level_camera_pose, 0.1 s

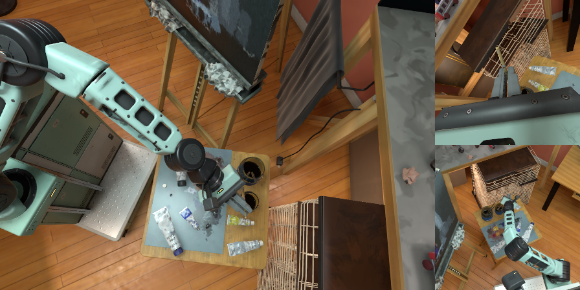R 98 628 28, 68 53 -50, -72 35 -60, 5. Camera 1617, 4 95 31, 100 -4 0
R524657257568553450428535440005

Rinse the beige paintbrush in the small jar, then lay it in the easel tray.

R517654269569559458430538439000
